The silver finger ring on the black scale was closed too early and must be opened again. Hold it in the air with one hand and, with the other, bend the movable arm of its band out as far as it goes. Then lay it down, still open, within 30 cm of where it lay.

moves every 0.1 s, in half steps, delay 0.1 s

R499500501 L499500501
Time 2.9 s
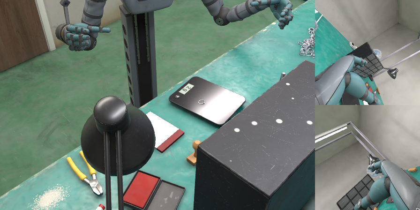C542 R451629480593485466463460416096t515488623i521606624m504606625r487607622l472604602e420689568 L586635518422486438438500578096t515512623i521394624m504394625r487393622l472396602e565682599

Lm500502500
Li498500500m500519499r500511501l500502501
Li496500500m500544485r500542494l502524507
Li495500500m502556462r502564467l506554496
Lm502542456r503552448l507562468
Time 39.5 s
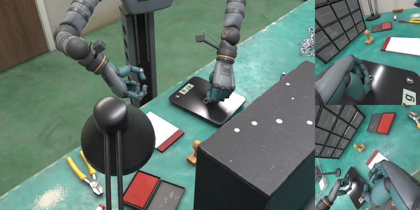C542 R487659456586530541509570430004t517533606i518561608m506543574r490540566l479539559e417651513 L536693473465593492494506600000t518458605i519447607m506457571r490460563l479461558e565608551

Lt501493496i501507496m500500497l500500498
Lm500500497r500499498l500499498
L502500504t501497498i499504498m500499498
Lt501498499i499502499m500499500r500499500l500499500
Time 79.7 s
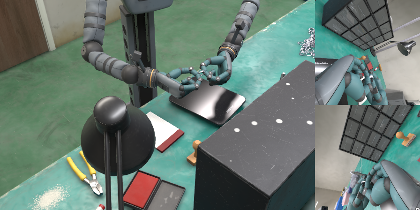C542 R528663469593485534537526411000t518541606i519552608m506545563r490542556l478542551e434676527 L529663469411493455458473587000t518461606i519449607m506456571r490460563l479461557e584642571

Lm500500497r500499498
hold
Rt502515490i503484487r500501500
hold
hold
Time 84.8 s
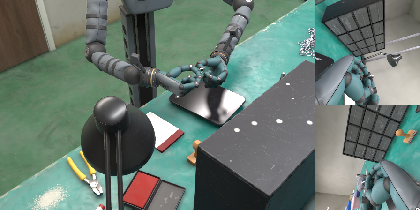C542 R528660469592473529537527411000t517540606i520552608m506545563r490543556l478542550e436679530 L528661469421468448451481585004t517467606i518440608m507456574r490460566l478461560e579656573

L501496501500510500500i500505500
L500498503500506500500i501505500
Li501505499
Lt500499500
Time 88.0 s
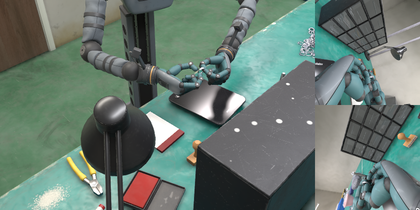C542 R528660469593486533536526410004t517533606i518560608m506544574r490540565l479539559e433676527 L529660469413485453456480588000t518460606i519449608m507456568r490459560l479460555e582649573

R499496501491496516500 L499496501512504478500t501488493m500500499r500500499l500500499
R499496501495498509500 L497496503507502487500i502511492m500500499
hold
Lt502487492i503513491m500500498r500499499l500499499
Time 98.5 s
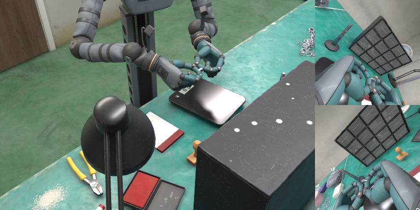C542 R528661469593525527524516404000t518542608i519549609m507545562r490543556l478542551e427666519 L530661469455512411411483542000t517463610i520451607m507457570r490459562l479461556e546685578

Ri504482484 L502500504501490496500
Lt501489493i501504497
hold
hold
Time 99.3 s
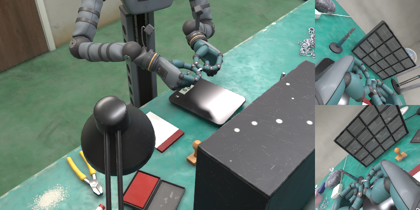C542 R528661468593527526523515404000t518542608i519549609m507545562r490543556l478542551e426666519 L531661470462513408408484536000t517464611i520453607m507456570r490459562l479461556e544685577

Lt501488493
hold
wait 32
R496498499497504500500 L500498503501490499500e500494489
R493496499 L502498504501480496500e496492480
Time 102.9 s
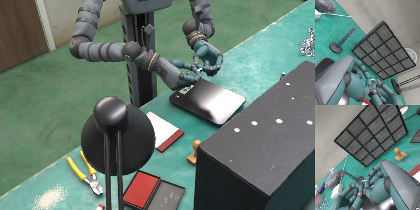C542 R528661468593527526523515404000t518542608i519549609m507545562r490543556l478542551e426666519 L531661470463514408407484534000t517465611i520453607m507456570r490459562l479461556e544685577

R491498497497506503500 L502498504503476494500e496490477
R493498499497506503500 L502500504503478494500e495488476
L503498503501486496500
Lt502486491i501504497
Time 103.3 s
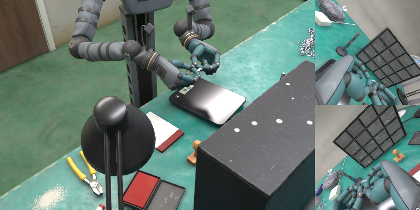C542 R527661468593528524520514403000t518542608i519550609m507545562r490543556l478542551e426666519 L531660470478515404403487520000t517465612i520453607m507456570r490459562l479461556e543683574

R497498500 L503500500t502485490i501504496
Lt502484490i501505496m500500499r500500499
Ll500499499
R496498502 Lt502483489i501506496
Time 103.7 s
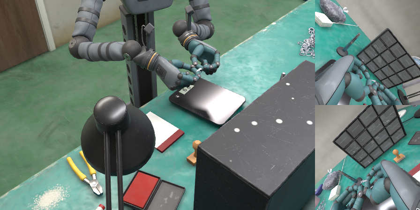C542 R527661468593528524521514403000t518542608i519550610m507545562r490543556l478542551e426666519 L531660470479516404403487519000t517465612i520454606m507456569r490459562l479461556e542683573

Lt502482488i501506495m500500499r500500499
Li501506495
Lt502481487i501507494m500500499r500500499l500500499
Lt503480487m500500499
Lt503480486i502508494m500500499r500499499
Lt503479486m500500499r500499499
Rt503520484 Lt503478485i502509493m500500499r500499499l501500499
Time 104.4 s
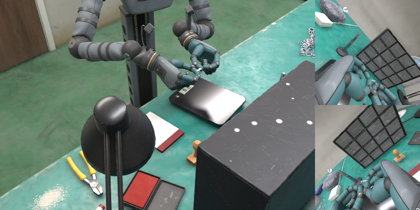C542 R527661468593528524521514403000t518542608i519550610m507545562r490543556l478542551e426666519 L531660470479516404403487520000t517465612i520454606m507456567r490459560l478460554e542683573

Lm500499499r500500499
Lt503477484i502510492m500499499r500500499l500499499
Lm500500499r500500499
Lt503476483i502511491m500500499l500499499
Li503511491m500500499r500499499
Lt504475482i503511490m500500499
Lt504474481i503512490m500500499r500499499l500500499
Lm500500499
Lt504473480i503513489m500499499r499500499
Lm500499499r499500499
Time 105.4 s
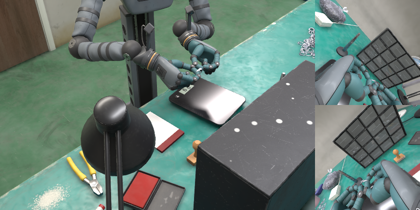C542 R527661468593528524521514403000t517543609i519550610m507545562r490543556l478542551e426666519 L531660470478516404403487520000t517465612i520454606m507455564r490457557l478459552e542683573

Lt504472479i503513488m500500499l500500499
Lm500500499r500500499
hold
hold
Lt504473479
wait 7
Li503512488
Lt504474479
Li503512489
hold
Lt504475480i501504499
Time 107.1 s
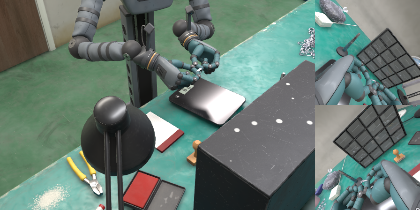C542 R527661468593528524521514403000t517543609i519550610m507545562r490543556l478542551e426666519 L531660470478515404403487520000t517463612i522461599m507455563r490457556l478459551e542683573

Li499500503
hold
Li500500502
R494498500501502499500 L508502500500506500500
R496498502503498497500 L507504498500520503500i500500502
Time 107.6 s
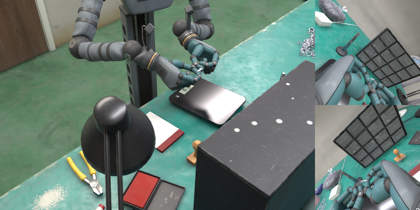C542 R527661468593528524521514403000t517543609i519550610m507545562r490543556l478542551e426666519 L531660470478515404403487520000t516461611i522465597m507455563r490457556l478459551e542683573

R500500503504494496500 L507504498499526504500t505478481e550492514
R501500501503492494500 L504504498497530503500t505478482
R499506501504492493500 L504512498497532503500t505482486i499497505m500499498r500499498l500499499
R499514501507492490500 L503520500497534506500t504488490i498494507m500499497l500499498
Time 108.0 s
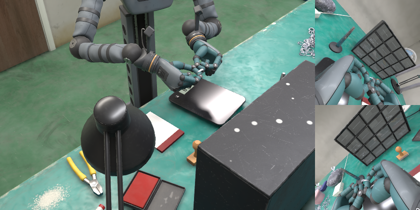C542 R528662469592525530527516405000t517543609i519550610m507545562r490543556l478542551e427666518 L530661469459513410409484539000t515457609i523465596m507455563r490457556l478459551e551682576

R499520501507492490500 L501526501497536506500t504493494i498491509r500499498
R499524501505492491500 L501528501497536506500t503497496i497490510m500500499
R499516501503496494500 L503520503497526503500m500501503r500501502l501501502
Rt503518488i504484487 L502508504499510501500i499491509m500502505r500501504l501501504
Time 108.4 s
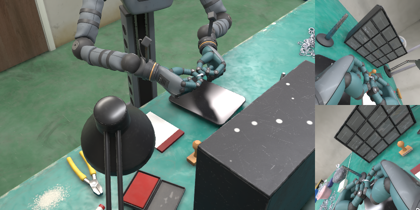C542 R528667469591517537534519408000t517542608i519550609m507545562r490543556l478542551e429668520 L529666469437508423423481561000t514458609i522462597m507454560r490456554l477458549e562678581

R497500503501500499500t502513491i503488490m500500499r500501499l500500499 Lm499502506r500501504l501501504
R499500504t500501498i500501498m500499504r500499503l501499502 L497498503500502500500t504499497i497487510m499501506r500502505l501502505
Rm500499507r500498506l501498505 Lm500500506r500502506l501502505
Rt501506496i501496496m500499508r500498507l501498506 Lm500500506l501501505
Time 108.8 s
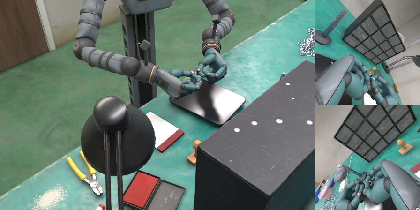C542 R528667469591515538535519408000t517542608i519551609m507545563r490543556l478542551e429669520 L530667470434507425426481564000t514459609i522461597m506456567r490458559l478459553e564677582

Rt503515491i503487491m500500502r500500502l500500502 Lt503498497m500500505r500500504
Rt503516490i503485490m500500497r500501498l500501498 Li497489510l500500502
Rt503516489i503485490m500500497 L500500503m500500502r500500502
Rt503513491i503487492m500500497r500501497 L501500501
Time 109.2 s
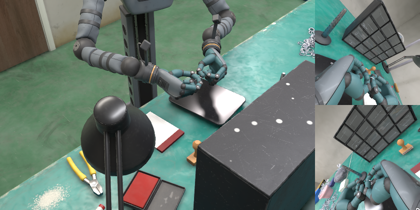C542 R528667469591515538535519408000t517543607i519552608m507544568r490542561l478540555e429669520 L530667470434508426426481564000t515459609i522459598m506457573r490459565l479461558e565677582

Rt502512492i502488492m500501498l500501498 L503500500l500500501
Rl500500499
Rt503513492
Rt503514491i503487491
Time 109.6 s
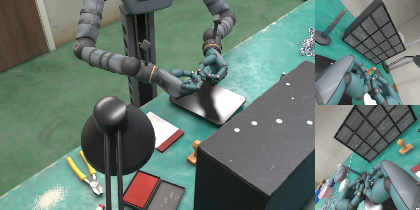C542 R528667469591515538535519408000t517543607i520552608m507545565r490543558l478541552e429669520 L530667469434508426426481564000t515459609i522459598m506457574r490459566l479461560e565677582

Ri502487491
Rt503513491
Ri503487492m500500501
Rt503514491i503487491
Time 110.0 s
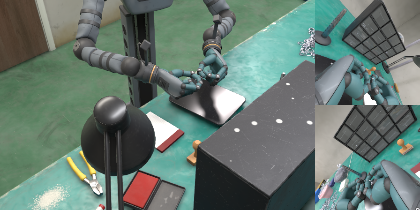C542 R528667469591515538535519408000t517543607i519552608m507545564r490543558l478541552e429669520 L530667469434508426426481564000t515459609i522459598m506457574r490459566l478461560e565677582

Rt503513491i503488492m500500499r500500499
Rt502509494i502492495m500500497r500501498l500501498
Rt502505496i502495497
Rt501501498i501499499m500500497r499501498l500501498
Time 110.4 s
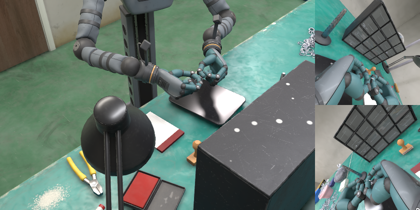C542 R528667469591515538535519408000t517543607i519552608m507545564r490543557l478541552e429669520 L530667469434508426426481564000t515459609i522459598m506457574r490459566l478461560e565677582

Rt501500498i501500499m500500501r499500500l501500501
Rm500500504r500499502l501499503
Rm500499505r500498503
Rt501508496i501493496m499499504r500498503l501499503
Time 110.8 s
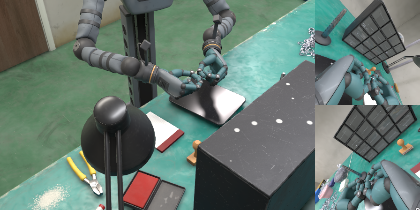C542 R528667469591515538535519408000t517542606i520552607m507545563r490543557l478541551e429669520 L530667469434508426426481564000t515459609i522459598m506457574r490459566l478461560e565677582

Rt502514491i502487491m500500501r500499501l500500501
Rt503517489i502484489m500501499r500501499l500500499
Rm500501497r500501498
Rt504517489r500501498l500501498
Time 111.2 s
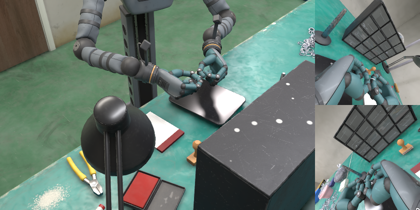C542 R528667469591515538535519408000t516543605i520551607m507544566r490542559l478541554e429669520 L530667469434508426426481564000t515459609i522459598m506457574r490459566l478461560e565677582

Rm500500498r500501498
Rl500501499
Ri504484488m500500499
Rt505517489i504484489
hold
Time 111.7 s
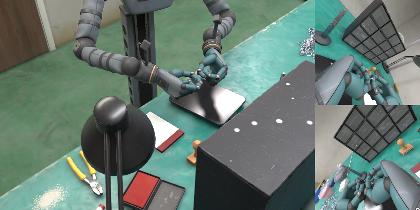C542 R528667469591515538535519408000t515543606i519552608m507545563r490543556l478542551e429669520 L530667469434508426426481564000t515459609i522459598m506457574r490459566l478461560e565677582

Rt505516490i504485490
Rt504514491i503487491
Rt504513492m500500501r500500501
Rl501499501
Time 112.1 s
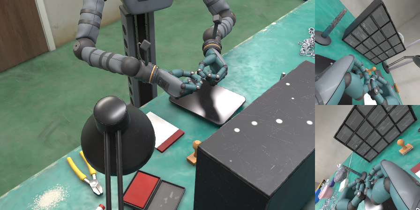C542 R528667469591515538535519408000t515543606i519551608m507545563r490543556l478542551e429669520 L530667469434508426426481564000t515459609i522459598m506457574r490459566l478461560e565677582

Rt504514491
Rm500500501
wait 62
L517494514t503498497i497489510
R502502504497500500500 L538490527t502505499i496483511e538480524
R510514510489498503500 L554486536500502494500t501514498i495471511e556466533
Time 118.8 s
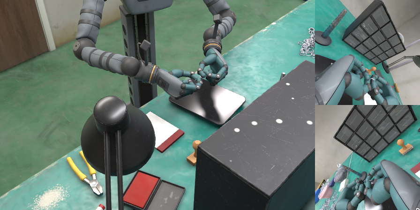C542 R528667469591515538535519408000t515543606i519551608m507545564r490543557l478541552e429669520 L532666470434508426426481564000t515459609i522459598m506457574r490459566l478461560e566676583

R520528516482496508500 L562482542502504489500t501521497i495468508
R525534518478494509500 L561478543504506481500t499516497i497480501
R522532518476494508500 L555478540505508474500t500511499i499489499
R520534516475496509500 L548478536505510472500t500505500
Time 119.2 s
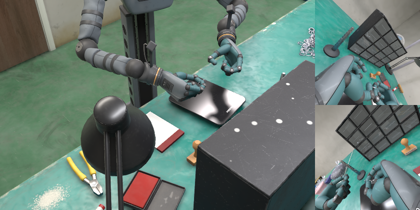C542 R532673471589524538537510408000t515543606i519551608m507545564r490543557l478541552e431670521 L545663479433515427426486566022t516478607i517427608m506456574r490459566l478461560e580667592

R519534515473496508500 L541480533506510470500t501503500i500498500
R515532514473496508500 L538482530506510470500
R507528510474500511500 L536482528505510472500
R503524506474502511500 L535482527506508473500
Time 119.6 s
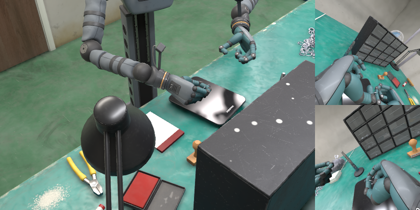C542 R536681474586537535540494409000t515543606i519551608m507545564r490543557l478541552e434673523 L555660486433533433429499571029t516483607i516423608m506456574r490459566l478461560e590651599

R500522503475502509500 L534482529507508471500
R499520501476502508500 L532482527505508472500
R499520504476502508500 L529484524505508474500
R499520504482502511500 L516490515504506484500
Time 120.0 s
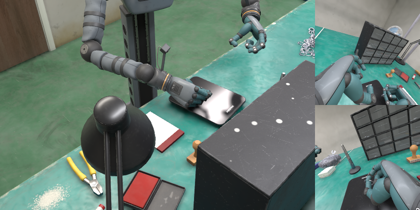C542 R537687474583550525540479411000t515543606i519551608m507545564r490543557l478541552e434674524 L563656492438550439435511575029t516483607i516423608m506456574r490459566l478461560e594639605

R499518501488504513500
R499514501492506520500
R497510503495506526500
R497506500497506530500 L496500502
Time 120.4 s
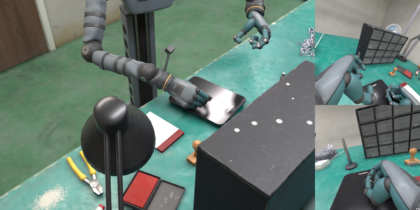C542 R537692474577561517540474412000t515543606i519551608m507545564r490543557l478541552e434675525 L566655494440555442438514577029t516483607i516423608m506456574r490459566l478461560e595636607

R499504501500508533500t504511493i503489493r500499500
R499504501498508531500m500500501r500499501
R497504500497504527500l500500501
R497502500499502516500t503510494i502490494
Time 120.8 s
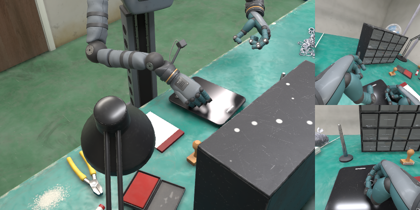C542 R536694474562578512541482410000t515543606i519551608m507545565r490542558l478541552e439674524 L566655494440555442438514577029t516483607i516423608m506456574r490459566l478461560e595636607

Rm500500501r500500501
hold
Rt504509495i502491494
Rt503509494m500499501l501500501
Rt504510494
Rt504508495i502492494m500500497r500501497l500501498
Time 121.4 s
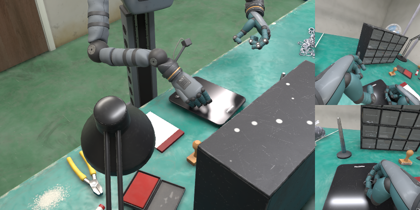C542 R536695474556582512541485410000t515543606i519551608m507544566r490542559l479541554e440673522 L566655494440555442438514577029t516483607i516423608m506456574r490459566l478461560e595636607

Rt503505496i502495496m500500497 L494500500
Rt502502498i501498498
Rt502501499i501499499m500501500
Rm500500502r500499502l501499501 L499498501
Rt502501499i500499499m500500503r500499503l501499502
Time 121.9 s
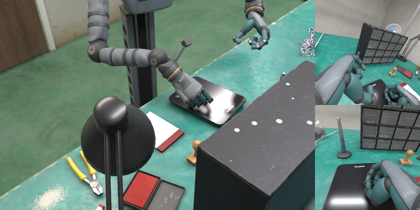C542 R536695474556582512541485410000t516542606i520552608m507544564r490543556l478542551e440673522 L565656494440555442438514577029t516483607i516423608m506456574r490459566l478461560e595637606

R497498503500500506500t501499499i500500499r500499502l501499502
R497498503505502515500t501492501i500507500m500500505r500500502l501498503
R499498501506502520500t500485501i499516501m500500506r500497504l501499506
R499498501506502520500t500484500i498518501m500500507r500499507l500499505
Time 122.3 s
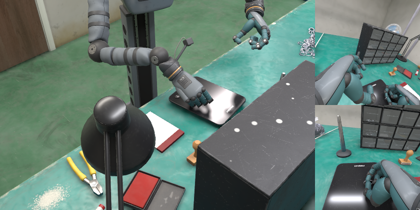C542 R536695474552585513541488410000t516540605i520554608m507544567r490542559l479540554e442672521 L565656494440555442438514577029t516483607i516423608m506456574r490459566l478461560e595637606

R499498501506500520500t500487500i498512500
R499498501505500518500t500494500i498505499l500500502
R499500501505500513500
R497498500502500504500i499500499
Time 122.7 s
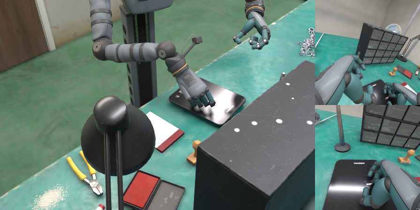C542 R535695474539591516541499409019t517524606i518571608m507544574r490541566l479539559e447668518 L565656494440555442438514577029t516483607i516423608m506456574r490459566l478461560e595637606

hold
hold
R497500503t501501500i500499500
R494496503
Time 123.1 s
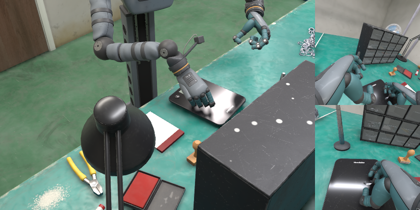C542 R535695474537591517541500409019t517523606i517571607m507544574r490541566l479539560e447667517 L565656494440555442438514577029t516483607i516423608m506456574r490459566l478461560e595637606

R489490500t500501500
R485488505
R485492516
R487498523e492512509
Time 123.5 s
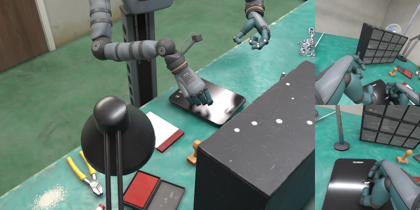C542 R533693475537591517541500409018t517524606i517570607m507544574r490541566l479539560e446667517 L565656494440555442438514577029t516483607i516423608m506456574r490459566l478461560e595637606

R488500522 Le501494496
R491500519
R491500516
R493496513
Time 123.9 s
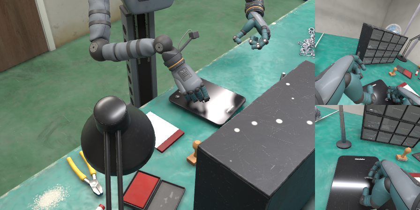C542 R531693479537591517541500409018t517524606i517570607m507544574r490541566l479539560e443669519 L565656494440555442438514577029t516483607i516423608m506456574r490459566l478461560e595636606

R496488507
R497478503
R497468500
R487456502
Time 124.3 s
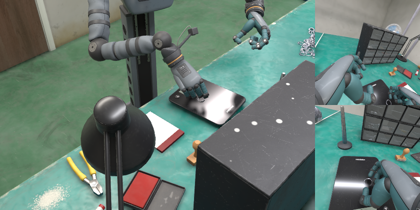C542 R531690481537591517541500409018t517524606i517570607m507544574r490541566l479539560e442669518 L565656494440555442438514577029t516483607i516423608m506456574r490459566l478461560e595636606

R472442504
R455434502
R441434502e467480488
R439442504
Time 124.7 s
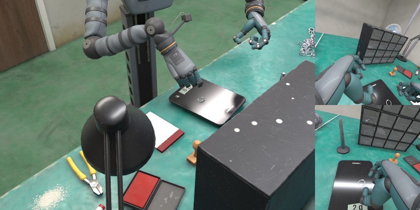C542 R524677481537591516541500409018t517524606i517570607m507544574r490541566l479539560e439664515 L565656494440555442438514577029t516483607i516423608m506456574r490459566l478461560e595636606

R446454505
R463468501
R483486501
R496496502
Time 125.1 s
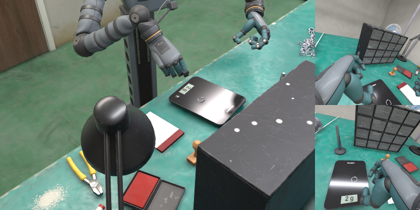C542 R514668481537591517541500409018t517524606i517570607m507544574r490541566l479539560e432661514 L565656494440555442438514577029t516483607i516423608m506456574r490459566l478461560e595636606

hold
hold
hold
hold
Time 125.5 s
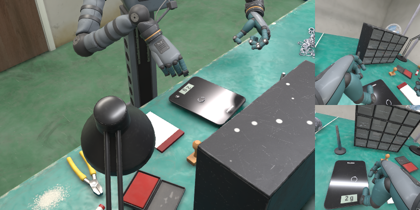C542 R514668481537591517541500409018t517524606i517570607m507544574r490541566l479539560e431660513 L565656494440555442438514577029t516483607i516423608m506456574r490459566l478461560e595636606

hold
R499500501
hold
hold
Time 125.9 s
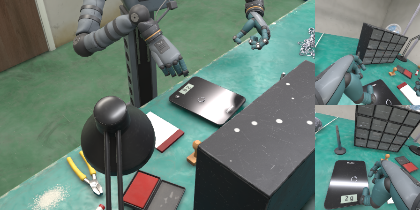C542 R514668481537591517541500409018t517524606i517570607m507544574r490541566l479539560e431660513 L565656494440555442438514577029t516483607i516423608m506456574r490459566l478461560e595636606

done
